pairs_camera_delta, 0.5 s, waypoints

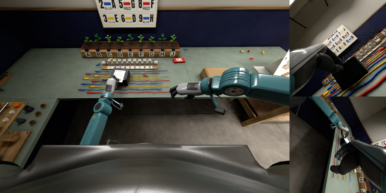R 171 6 486, 0 36 93, -94 -31 12, 31, tips 15 24 124, 21 70 126, 4 70 125. L -183 -103 641, 7 -37 92, -5 92 38, 2, tips 15 -36 126, 21 -53 126, 4 -53 126. Base. Head 0 57. Camera 565, 0 -54 -84

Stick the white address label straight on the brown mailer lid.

R: position x=+0 y=+0 z=+0 grip=+1 thumb thumb_x=+0 thumb_y=+0 thumb_z=+1 index index_x=+0 index_y=+0 index_z=+0 middle middle_x=+0 middle_y=+0 middle_z=+0 | L: position x=+0 y=+0 z=+1 rotation rx=-0.1 ry=+0.0 rz=+0.0 grip=-2 thumb thumb_x=+2 thumb_y=-17 thumb_z=-7 index index_x=-2 index_y=+14 index_z=-5 middle middle_x=+0 middle_y=+5 middle_z=-3 | base forward=+0 left=+0 turn_left=+0.0
